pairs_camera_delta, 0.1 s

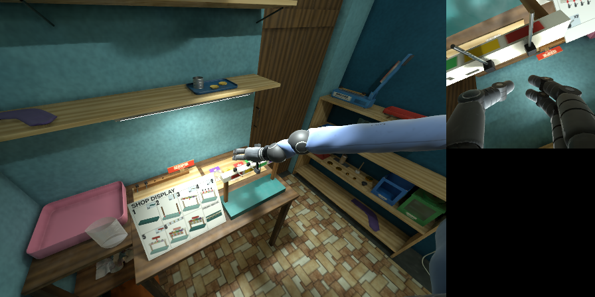R 94 42 878, -44 10 89, -89 -15 -42, 24, tips 0 -24 176, 15 24 178, -15 21 177. Base. Head -11 37. Camera 909, -1 -79 -61

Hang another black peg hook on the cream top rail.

position x=-64 y=-11 z=+9 rotation rx=+0.0 ry=+0.1 rz=+0.0 grip=+1 thumb thumb_x=+0 thumb_y=+0 thumb_z=+0 index index_x=+0 index_y=-1 index_z=+1 middle middle_x=+0 middle_y=+1 middle_z=+0 | base forward=+0 left=+0 turn_left=+0.0
